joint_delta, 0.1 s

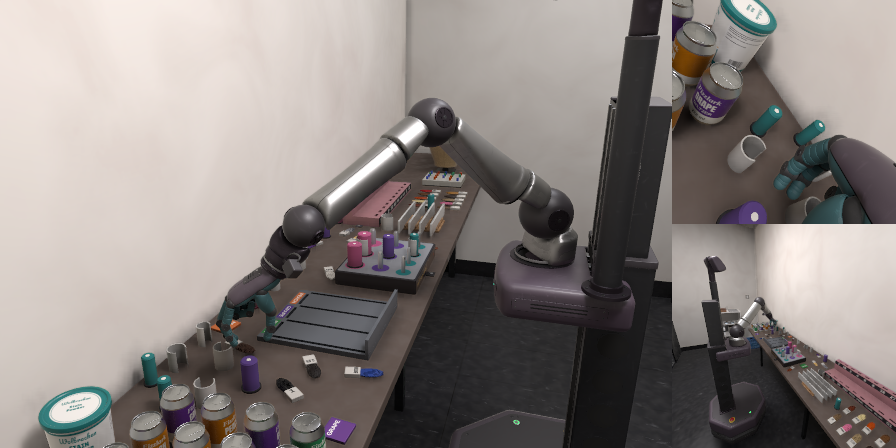R joints -29 52 25 68 -52 35 48, 573 461 110, -1 -1 -100, 89 46 -1, 47, tips 15 16 124, 23 78 125, 6 78 125, -10 41 66, -22 39 60. Torso joints 561. Base. Camera 104 1250 642, 33 -89 -33, -94 -34 -3

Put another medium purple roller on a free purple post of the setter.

R501522508483499485475501t500500500i500500500m500500500r500500500l500500500
